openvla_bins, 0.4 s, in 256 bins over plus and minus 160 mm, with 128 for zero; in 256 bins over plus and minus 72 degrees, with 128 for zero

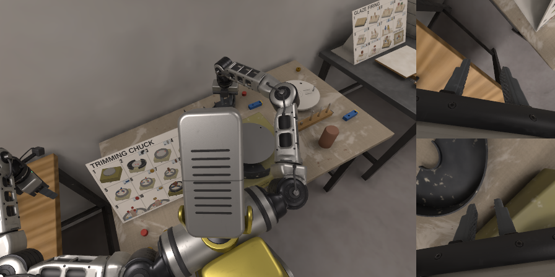R 90 -176 1040, 13 53 84, 97 9 -21, 28. L -552 182 751, 12 58 80, 82 40 -41, 48. Base. Camera 895, -12 -58 -80

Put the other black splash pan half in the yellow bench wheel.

132 124 150 128 154 169 65 128 128 128 128 128 128 111 128 128 128
